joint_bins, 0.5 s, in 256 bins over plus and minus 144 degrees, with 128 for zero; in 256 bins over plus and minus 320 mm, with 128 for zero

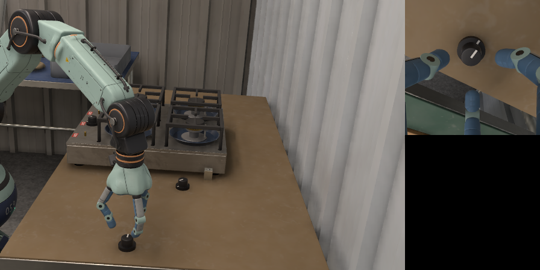R joints 38 33 74 8 65 -43, 449 -354 64, -1 1 -100, 100 4 -1, 54, tips 0 -35 147, 31 17 147, -30 17 147. Torso joints 181. Base. Camera 587 -1281 659, 1 93 -37, 100 2 7

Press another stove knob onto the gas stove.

128 128 129 128 127 117 97 128 128 128 128 128 128 128 128 128 128 128 128 128
